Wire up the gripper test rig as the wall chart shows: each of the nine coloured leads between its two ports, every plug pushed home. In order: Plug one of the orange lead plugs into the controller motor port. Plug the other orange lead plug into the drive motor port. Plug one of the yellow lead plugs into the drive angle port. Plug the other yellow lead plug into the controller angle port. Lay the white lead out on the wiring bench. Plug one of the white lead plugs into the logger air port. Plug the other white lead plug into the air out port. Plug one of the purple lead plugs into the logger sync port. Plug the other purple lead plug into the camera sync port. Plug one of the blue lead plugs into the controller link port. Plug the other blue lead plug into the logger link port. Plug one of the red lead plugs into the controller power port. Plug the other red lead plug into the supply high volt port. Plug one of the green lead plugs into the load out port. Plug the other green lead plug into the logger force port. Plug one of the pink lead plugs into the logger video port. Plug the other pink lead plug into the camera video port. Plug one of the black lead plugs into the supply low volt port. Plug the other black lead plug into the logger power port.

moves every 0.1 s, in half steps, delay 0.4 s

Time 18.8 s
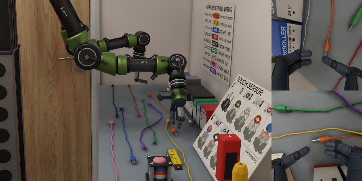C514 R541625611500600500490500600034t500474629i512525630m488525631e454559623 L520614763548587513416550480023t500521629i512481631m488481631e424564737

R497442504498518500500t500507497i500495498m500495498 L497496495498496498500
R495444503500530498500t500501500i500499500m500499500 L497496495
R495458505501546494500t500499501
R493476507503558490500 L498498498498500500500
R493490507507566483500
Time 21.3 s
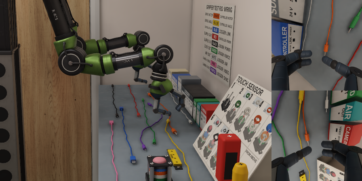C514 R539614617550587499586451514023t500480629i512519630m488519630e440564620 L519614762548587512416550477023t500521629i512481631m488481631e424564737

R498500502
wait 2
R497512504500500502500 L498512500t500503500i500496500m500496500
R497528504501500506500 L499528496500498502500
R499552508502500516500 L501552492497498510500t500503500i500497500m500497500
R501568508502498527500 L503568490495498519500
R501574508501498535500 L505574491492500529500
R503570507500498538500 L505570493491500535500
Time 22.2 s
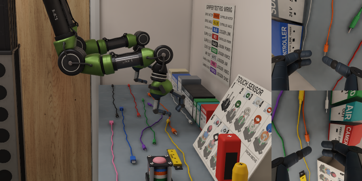C514 R539615617549587499586451514023t500480629i512519630m488519630e440564621 L519615762548587513416550477028t500523629i512478631m488478631e424564737

R501558504500500538500 L503560494490500537500
R500546502500500538500 L502548498490500539500
R500536502500500540500 L502536500488500543500
R500528500500500542500 L502526500487500545500
R502518500501500536500 L502518500490500539500
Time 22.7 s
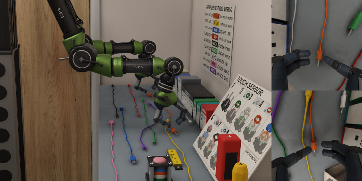C514 R539629619529596500595471515023t500480629i512519630m488519630e453559621 L520629760531595508409532475030t500524629i512477631m488477631e435560739

R500516500500500528500 L500516500491500531500
Rt500498502 L498512500495500519500
R500510500501500508500t500497503 L498510500t500503503
Rt500497504
Ri500501501 Lt500503504
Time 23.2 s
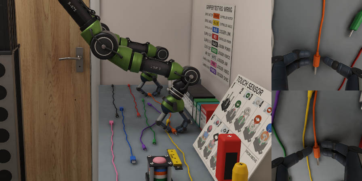C514 R539634619504600500599496515021t500481627i512519630m488519630e474546621 L520634760504600501404504473028t500522627i512477631m488477631e457545745

Rt500497504m500501501
Rt500497504 Lt500504504i500499501m500499501
Rt500501503i500496500m500496500 Lt500499503i500504501m500504501
Rt500503502i500495500m500495500 Lt500497501i500505500m500505500
Rt500504501i500495500 L498512500t500496501i500505500m500505500
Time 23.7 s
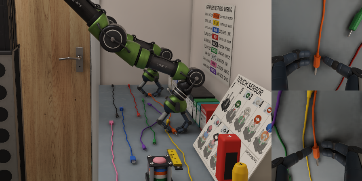C514 R539634619499600500599501515022t500480628i512519630m488519630e479542621 L520634760500600500404500473028t500522628i512477630m488477630e462540746

Rt500504501i500495500m500495500 Lt500496501i500505500m500505500
Rt500503501i500495500m500495500 Li500505500m500505500
Rt500498501i500495500m500500501 Lt500497501i500505500m500505500
Rt500498501i500500501m500500501 Lt500497501i500505500m500505500
Rt500505498i500497498m500497498 Li500505500m500505500
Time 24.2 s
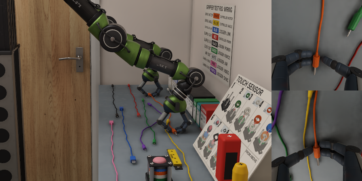C514 R539634619499600500599501515013t500484628i512514630m488514630e479542621 L520634760499600500404499473019t500519628i512482630m488482630e463540746

Rt500511495i500494496m500492496 Lt500502502i500504501m500499501
Rt500515491i500490494m500489494 Lt500502501i500499500m500500501
Rt500513492 Lt500496498i500503498m500504498
R494508501t500512493i500490495 Lt500489495i500507496m500508496
Lt500486492i500510495m500511494
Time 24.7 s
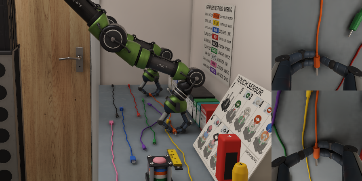C514 R539635619500600500599500515008t500486627i512511629m488512629e479542621 L520634760500600500404500473010t500516628i512489630m488488630e462540746

Li500510495
L494506499
Lt500489494
hold
hold
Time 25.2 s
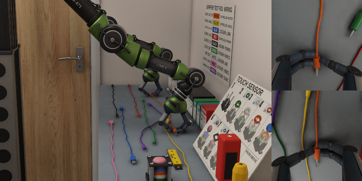C514 R539635619500600500599500515007t500487626i512510629m488512629e478542621 L521635760500600500404500473007t500513626i512490629m488488629e462540746

R494504501499500496500 L494504499501500494500
R494500501500500488500 L494500499504500486500
R494492501500498476500 L494492499508500475500
R493478503501496464500 L494480497510502463500
R493456509499490453500 L497458491513510453500
R489430517498480447500 L500436486516520448500
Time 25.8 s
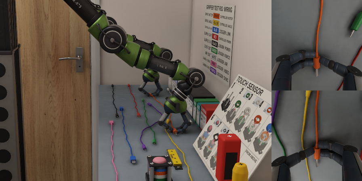C514 R539635619501600500599499514007t500487626i512510629m488512629e478543621 L521635760501600500404501473007t500513626i512490629m488488629e461541746

R488406526496470449500 L506412477520534450500
R489390535493460452500 L512396472523544455500
R489386549490454458500 L516388472526552463500
R488392567490450462500 L515390480528558474500
R482406592491450468500 L508402499530562486500
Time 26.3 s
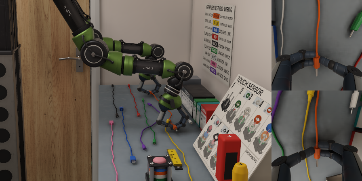C514 R540630620524597500595477519007t500488626i512511629m488513630e457557621 L521630760524597506406525478007t500513626i512490629m488488629e441557740

R478420616492452474500 L501418520533562497500
R473436638495452479500 L492438539533562509500
R471448653498454484500 L488452553532560519500
R470456661500454488500 L485460560530560527500
R469460663500454490500 L485466562527558532500
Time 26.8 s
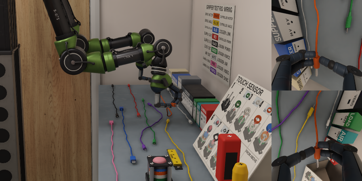C514 R538607633550586508573453550007t500488626i512510629m488513630e437565625 L525608756550587508414547521007t500513626i512490629m488488629e427563735

R469460663499454492500 L485468560523558536500
R469460663499454492500 L485468558519558537500
R469460665497454491500 L483468558515558537500
R467460665497454493500 L485468558513560536500
R469458665495454495500 L485468558509560536500
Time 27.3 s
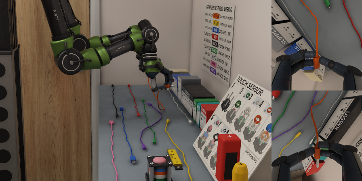C514 R533598660554581521551448569007t500488626i512510629m488513630e434565629 L523599765542591507426530560007t500513626i512490629m488488629e430562736

R469460663492456497500 L485468558507560535500
R471462651492458499500 L486470554503556533500
R474466636492462499500 L487474549500550528500
R480472604494470497500 L489480535499540522500
R485480575496480497500 L490484523500528516500
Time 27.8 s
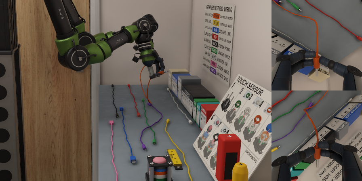C514 R528590694549580535525448582007t500488626i512510629m488513630e438563639 L520593777520598504452507587007t500513626i512490629m488488629e436559739

R490488541500488498500 L494490511501516508500
hold
L498496500
hold
hold
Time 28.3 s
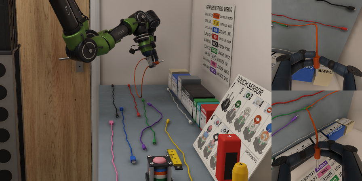C514 R523584720541581542503453588007t500488626i512510629m488513630e444557652 L517589786502600500482500598007t500513626i512490629m488488629e440557743

R498498500500500500500
hold
R498498498
R499498496 L499496496
R499498494 L499496494
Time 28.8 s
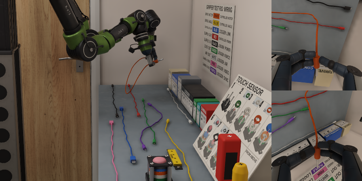C514 R523584722540581543501452588007t500488626i512510629m488513630e444557653 L517588787500600500485500599007t500513626i512490629m488488629e440557744

hold
hold
hold
hold
B500501500
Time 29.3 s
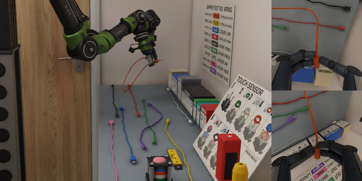C514 R523584722540581543501453588007t500488626i512510629m488513630e444556653 L517588787500600500485500599007t500513626i512490629m488488629e440557744

B500506499
B501517496
B501531492
B501542489
B502548488
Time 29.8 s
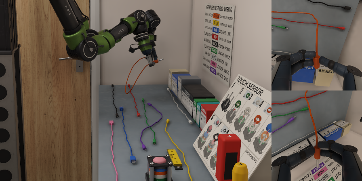C514 R523584722540581543501453588007t500488626i512510629m488513630e444557653 L517588787500600500485500599007t500513626i512490629m488488629e440556744

L495502509498500500500 B502547489
B501540491
B501527493
B501512496
hold
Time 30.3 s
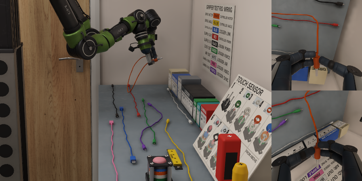C514 R522584735541581542504452588007t500488626i512510629m488513630e442556669 L519588799500600501488499599007t500513626i512490629m488488629e441556759

hold
hold
hold
hold
hold
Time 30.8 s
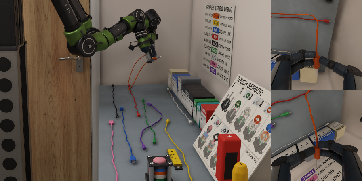C514 R523584744542581541505453588007t500488626i512510629m488513630e440557679 L520588809500600500490500599007t500513626i512490629m488488629e441557770

hold
hold
hold
hold
R498504500e504504502 L498506500e504504502
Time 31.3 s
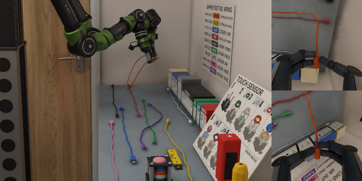C514 R523584745542581541505453588007t500488626i512510629m488513630e441557679 L520589810500600500490500599007t500513626i512490629m488488629e441557770

R498518502e504518502 L498520502e504518502
R498538500e502536502 L498538500e502536500
R498556498e500550500 L498554498e502548500
R498564498e500556498 L498562498e500554500
R498562498e500556500 L498562498e500556500
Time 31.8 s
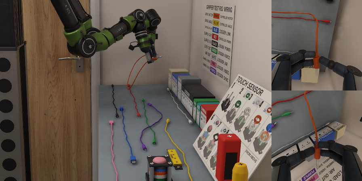C514 R523584744542581541505452588007t500488626i512510629m488513630e441557679 L520588809500600500490500599007t500513626i512490629m488488629e441557770

R498558498e502556500 L498558498e502556500
R496550498e504556502 L496550498e504556500
R496536498e504548502 L496536498e506548501
hold
R498506498
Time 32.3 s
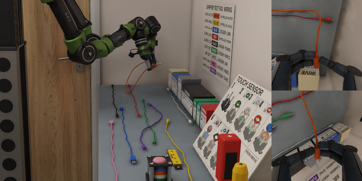C514 R523595744542581541505453588007t500488626i512510629m488513630e440568679 L520600809500600500490500599007t500513626i512490629m488488629e441568770

hold
hold
L498500498500504500500
R498500496 L500504498500510500500
R498500496 L506516499500514500500
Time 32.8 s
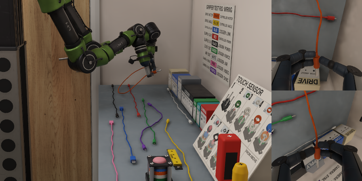C514 R523601744542581541505453588007t500488626i512510629m488513630e441574679 L520606809500600500490500599007t500513626i512490629m488488629e441574770

L514530497500518500500
R498500496 L522550498500516502500
L530566499500512500500
L538570502
L540568502
L540552502
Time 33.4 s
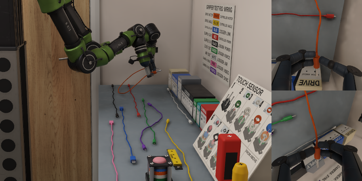C514 R522601744542581541505453588007t500488626i512510629m488513630e441574679 L521608809500600500496500600007t500513626i512490629m488488629e441574770

L534536501
L528518501
L518508500
L510502499
hold
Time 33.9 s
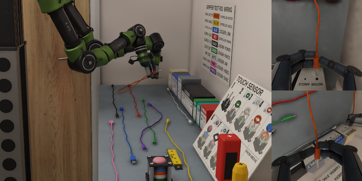C514 R523601744542581541505453588007t500488626i512510629m488513630e440574679 L529622810499600500501500600007t500513626i512490629m488488629e446571771

hold
hold
hold
L502498498
L506498499
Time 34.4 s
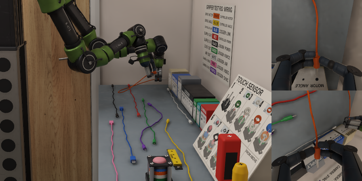C514 R523601744542581541505453588007t500488626i512510629m488513630e440574679 L533624810500600500501500600007t500513626i512490629m488488629e448570771

L510498499
L512498499
L512496499
L512496499
L512498499500500502500
L514498501
L514498501
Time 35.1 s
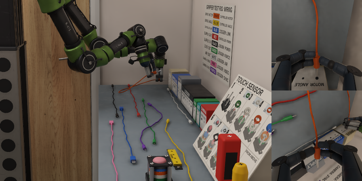C514 R523601744542581541505453588007t500488626i512510629m488513630e440574679 L534624810500600500501500600007t500513626i512490629m488488629e450569771

L514496499
L512498499
L514496499
L512496499
L514496499
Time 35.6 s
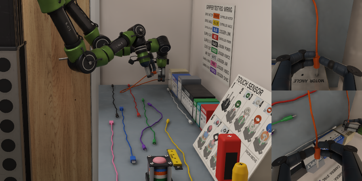C514 R523601744542581541505453588007t500488626i512510629m488513630e440574679 L538624811499600500501500600007t500513626i512490629m488488630e454566772

L516496500
L518496500
L518496500
L518496500
L520494500
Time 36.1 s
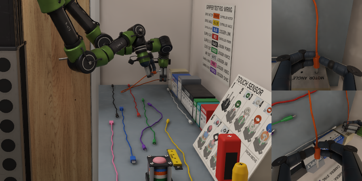C514 R522601744542581541505453588007t500488626i512510629m488513630e440574679 L540624811499600500501500600007t500513626i512490629m488488630e456564772

L524494500
L526494501
L524496500
hold
hold
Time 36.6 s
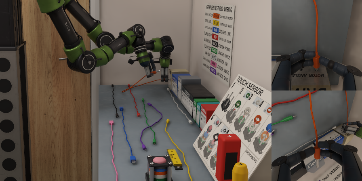C514 R522601744542581541505453588007t500488626i512510629m488513630e440574679 L541624811499600500501500600007t500513626i512489629m488488630e459562773

hold
hold
hold
L504496498
L496496498
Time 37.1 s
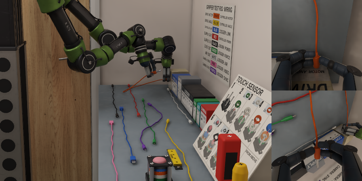C514 R522601744542581541505453588007t500488626i512510629m488513630e441574679 L544624811499600500501500600007t500513626i512489630m488488630e461560773

L494496497
L492498497
hold
hold
hold
R493500491502500496500 L492492495t500489494m500512494
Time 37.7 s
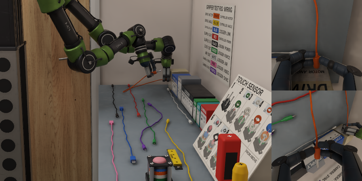C514 R523601744542581541505453588007t500488626i512510629m488513630e441574679 L544624811499600500501500600007t500513626i512489629m488488630e460561773

R488500481507500493500 L488486495t500493496i500506496m500508496
R476504461509502487500 L478474496t500501501i500498499m500500499
R463504442512502485500 L463460492t500506503i500492501m500494500
R450508417509502487500 L445448483502498498500t500507503i500491501m500493500
R440510398503502490500 L435446465502496498500i500493502
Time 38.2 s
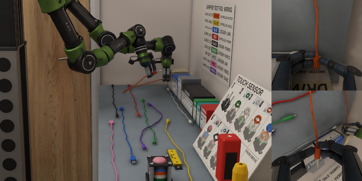C514 R522602743543580542505452587007t500488626i512510629m488513630e439575678 L544624811499600500501500600007t500513626i512490630m488488630e459561773

R433514383496502498500 L434452437500490496500t500503501i500497501
R430514378488502503500 L441460410499482494500m500499500
R433512383485502507500 L454470381497476486500
R440510396485502509500 L464474360498472480500
R454508419487502507500 L471478346495468469500
